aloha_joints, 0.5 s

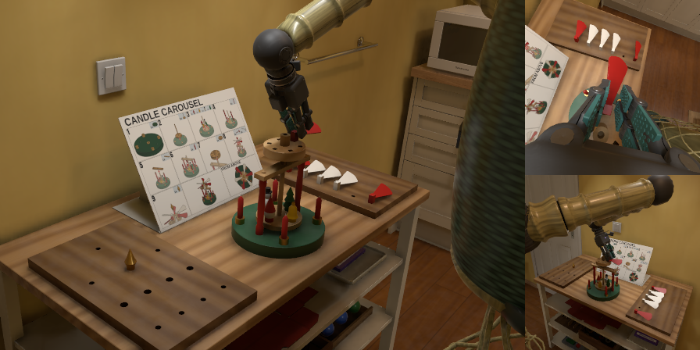R joints 115 53 48 120 86 94 -13, 593 -375 282, -15 -50 -86, -97 26 1, 20. Torso joints 827. Base. Camera 143 893 752, 36 -84 -41, -91 -41 6
[2.001, 0.921, 0.832, 2.093, 1.497, 1.644, -0.222, 0.18, 0.827, 0.000, 0.000, 0.000]

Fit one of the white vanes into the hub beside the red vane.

[2.079, 1.011, 0.803, 2.111, 1.483, 1.682, -0.303, 0.18, 0.827, 0.000, 0.000, 0.000]
